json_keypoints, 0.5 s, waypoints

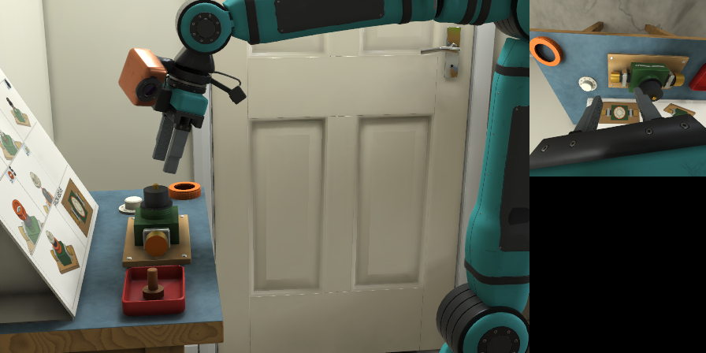R 605 183 996, 28 10 -95, -52 85 -6, 56. Camera 245 1360 1344, 16 -94 -30, -99 -16 0
{"arm": {"points": [571.2, 171.0, 1110.0, 625.0, 150.8, 998.1, 585.4, 215.6, 993.1]}}

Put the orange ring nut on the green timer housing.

{"arm": {"points": [619.5, 24.0, 1045.7, 652.9, -9.0, 925.7, 586.0, 56.4, 925.6]}}
